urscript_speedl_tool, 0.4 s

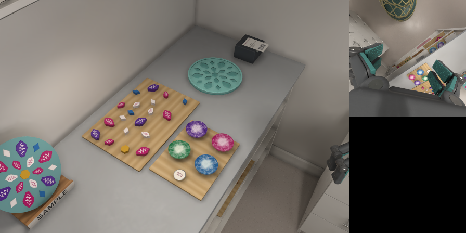R 374 540 344, 0 100 0, -100 0 -1, 112. Base. Camera 1823, 0 74 68, 100 0 0

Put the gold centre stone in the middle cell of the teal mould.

speedl(in_tool([0.001, 0.002, 0.000, 0.00, 0.00, 0.00]), a=5)
rq_move(0)
set_base([0.059, 0.001, 0.099])
